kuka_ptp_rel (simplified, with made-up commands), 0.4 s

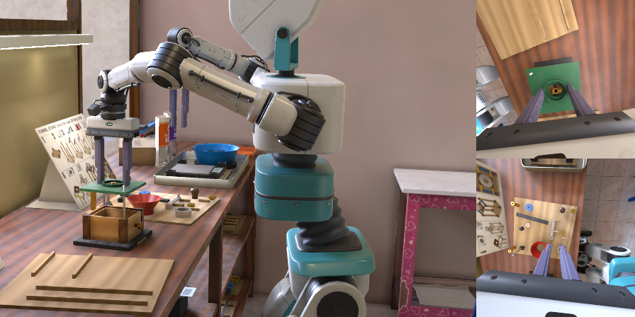R joints 124 73 -97 110 -72 110 -37, 370 -370 274, 0 0 -100, -97 24 0, 22. L joints 114 -4 -119 64 -54 76 133, 507 -37 165, 0 0 -100, 97 -24 0, 61. Torso joints 320. Base. Camera 170 1712 573, 1 -98 -19, -100 -1 3

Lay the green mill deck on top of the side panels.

R: PTP_REL {A1 -0.10, A2 0.10, A3 -0.06, A4 0.18, A5 -0.09, A6 -0.15, A7 0.04}
L: PTP_REL {A1 -3.25, A2 -0.82, A3 -3.31, A4 1.33, A5 -1.09, A6 -5.24, A7 0.82}
L: GRIP(46.8)
SET_torso({t1 1.3})
